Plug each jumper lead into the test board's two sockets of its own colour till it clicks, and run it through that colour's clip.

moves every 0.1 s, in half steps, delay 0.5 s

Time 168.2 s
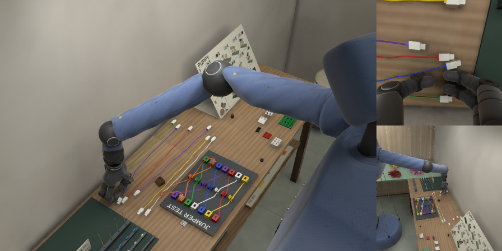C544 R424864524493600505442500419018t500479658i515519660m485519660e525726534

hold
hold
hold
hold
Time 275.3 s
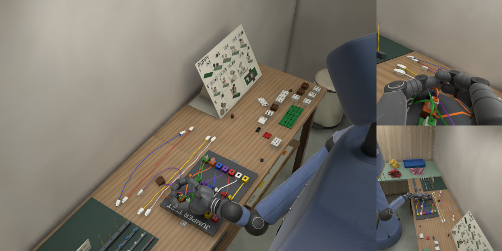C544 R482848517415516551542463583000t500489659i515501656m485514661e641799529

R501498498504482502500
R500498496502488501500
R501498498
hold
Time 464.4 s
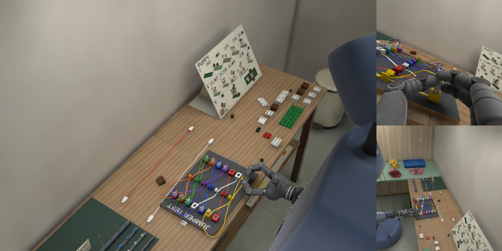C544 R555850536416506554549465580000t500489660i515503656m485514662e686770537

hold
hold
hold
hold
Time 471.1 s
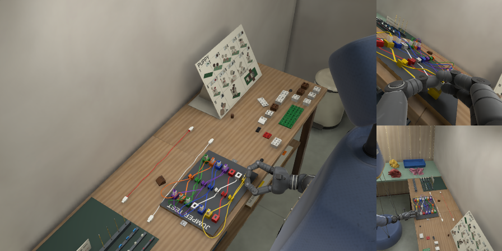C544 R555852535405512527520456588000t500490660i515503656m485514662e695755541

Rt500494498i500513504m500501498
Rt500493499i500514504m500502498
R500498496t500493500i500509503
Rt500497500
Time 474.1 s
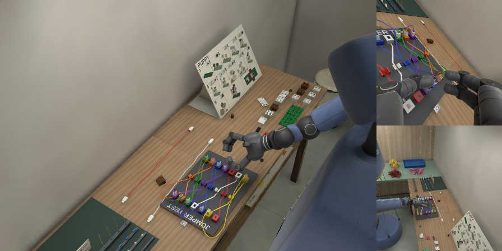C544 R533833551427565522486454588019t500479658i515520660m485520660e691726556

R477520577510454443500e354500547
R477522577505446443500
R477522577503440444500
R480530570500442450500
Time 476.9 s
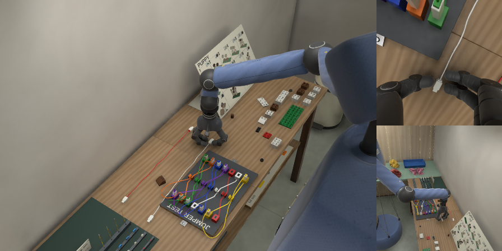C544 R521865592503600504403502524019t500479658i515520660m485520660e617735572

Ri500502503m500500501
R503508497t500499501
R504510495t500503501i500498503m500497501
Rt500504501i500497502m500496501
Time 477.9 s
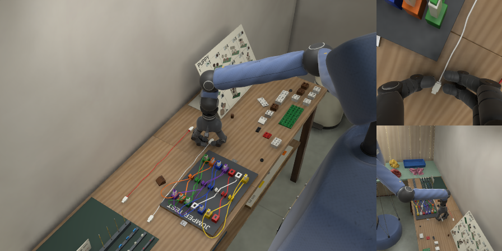C544 R521865592502600504403501524012t500482658i515517659m485516660e616735572

Rt500502499i500500501m500497499
Rt500505498i500498500m500495498
R506506496t500506498
R506496496
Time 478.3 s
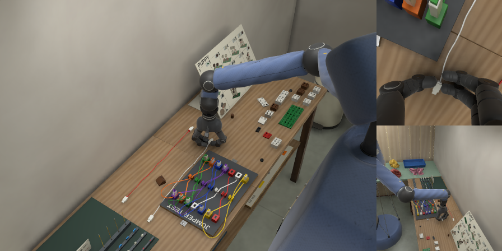C544 R521865592502600504403501524008t500484658i515514658m485514660e616735572

R506482496i500498500m500494498
R503464497m500493498
R501452498
R499464497
R499484497t500506497i500498499
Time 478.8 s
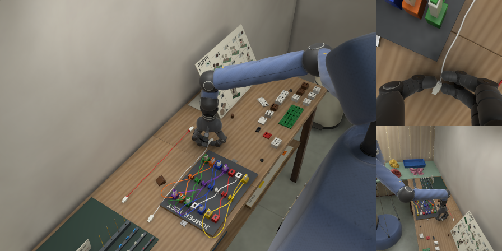C544 R521865592502600504403501524007t500484657i515513658m485514659e616735572

hold
R499498497
hold
hold
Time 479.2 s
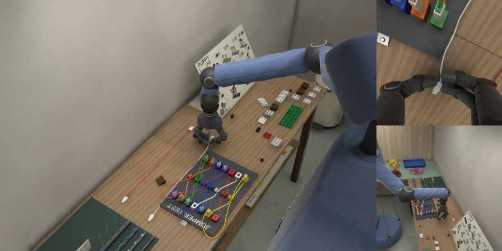C544 R522859592503600504403502524006t500485658i515512658m485514660e619732573

R499494497
R499492497e497494501
hold
hold
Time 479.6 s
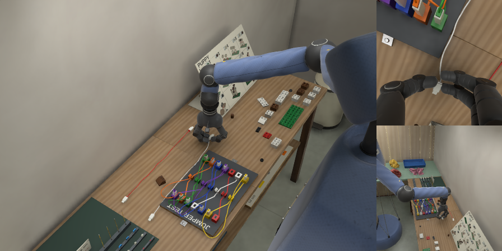C544 R521858592503600504403502524005t500485658i515511658m485514661e618732573

hold
R494470493
R485438489
R471408483500502509500
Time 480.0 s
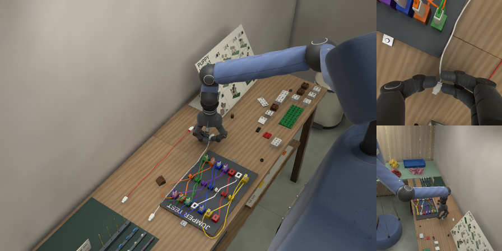C544 R521857592503600504403502524005t500485658i515511658m485514661e618731573

R460392476501506518500
R456386470502508525500e544462509
R449386467501510531500
R444388464500512535500
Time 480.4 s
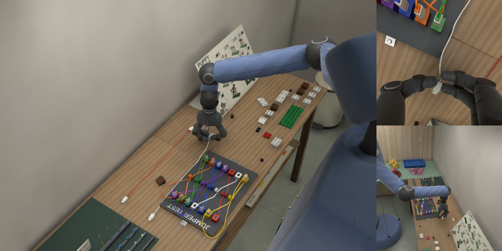C544 R520852591503600504403502524005t500485658i515511658m485514661e618728574

R441392461501512538500
R438396457502514540500
R436400452502516545500e562496494
R432406446504518550500e561502492
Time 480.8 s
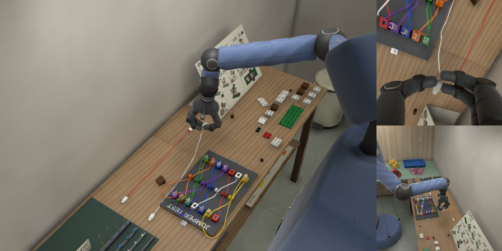C544 R510828586486599506406484529005t500485658i515511658m485514661e628721575

R428410440505520553500
R428416435503522554500
R425422432502522555500
R429428429501520557500e531554483
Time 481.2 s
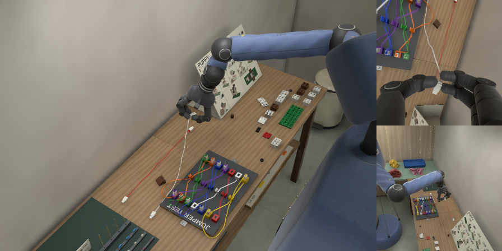C544 R496806577459590511418458538005t500485658i515511658m485514661e639718575

R436434428498518558500e524560480
R451444428495516555500e519566478
R463456427491516551500
R472466424488514547500
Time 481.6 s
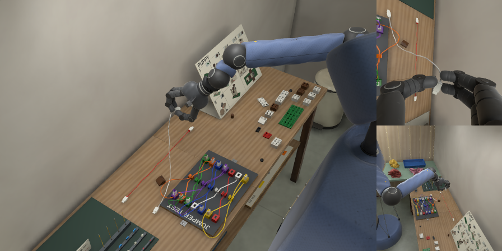C544 R480787564431569522446431548005t500485658i515510657m485515661e646723573

R478472420486512546500
R485476421486510546500
R490482434489508539500e481596459
R494488449492506529500
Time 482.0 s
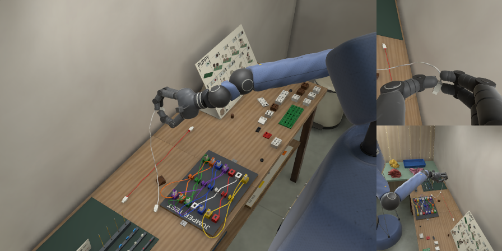C544 R468774549414541530481419556005t500485658i515510657m485515661e647736569

R495494472496504518500
hold
hold
hold
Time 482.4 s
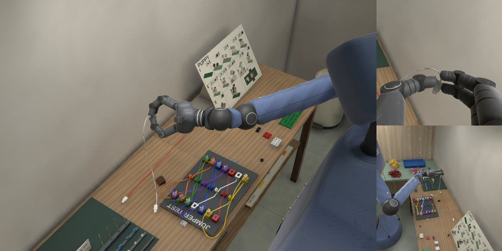C544 R464768534407517533509424565005t500485658i515510657m485515661e643756562

hold
R500498496
hold
R501500494
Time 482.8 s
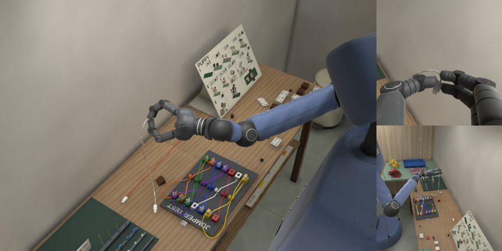C544 R464767531407511534516427566005t500485658i515510657m485515661e641762559

hold
hold
hold
hold
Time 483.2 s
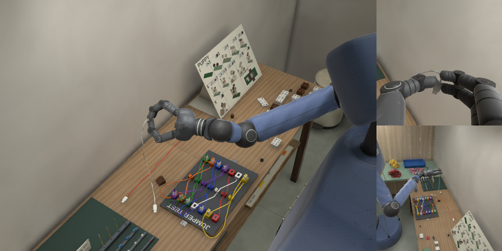C544 R463767531407511534516427566005t500485658i515510657m485515661e641763559

hold
R496498500
R479500513
R459502528
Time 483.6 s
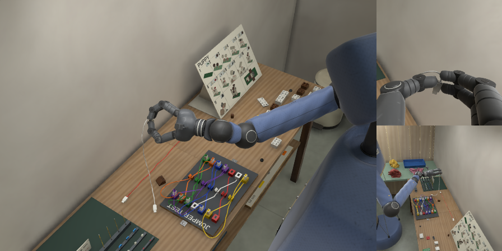C544 R464767531407511534516427566005t500485658i515510657m485515661e641763558

R445506539e471486511
R440506546e466484513
R439506545e463488510
R441506544e464492508
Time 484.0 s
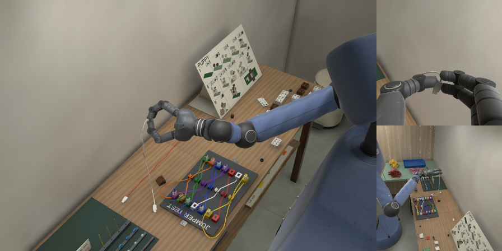C544 R462768532407511534516427566005t500485658i515510657m485515661e640763559

R448504538e467494505
R458502532e472496503
R476500515e486496502
hold
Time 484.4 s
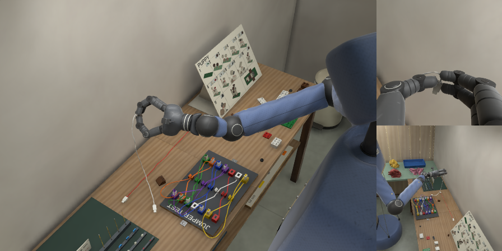C544 R449770542407510534516426566005t500485658i515510657m485515661e632761560

hold
R502496496
hold
hold
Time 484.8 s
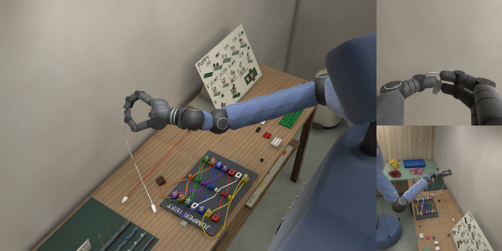C544 R440771549407510534516427566005t500485658i515510657m485515661e625761561

hold
R499496497
hold
hold
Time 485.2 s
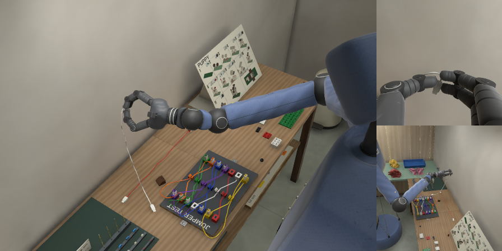C544 R440771549407511534516427566005t500485658i515510657m485515661e625761561

hold
R502486495
R510478487497500501500
R537488466495504502500
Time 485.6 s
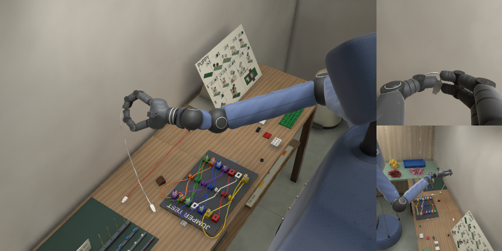C544 R440771549407511534516427566005t500485658i515510657m485515661e625760561

R563506441493506501500e541520487
R585522422492508503500e549534478
R597528414489510504500e552548466
R600542413489510504500e553564454
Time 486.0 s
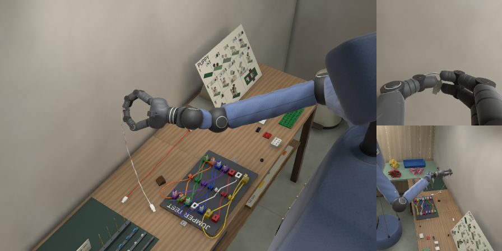C544 R441769549407511534516427567005t500485658i515510657m485515661e626760561

R597552414489510506500e549576443
R594564417488512508500e546584431
R592568420488514508500e546588422
R592572420489514506500e550584417
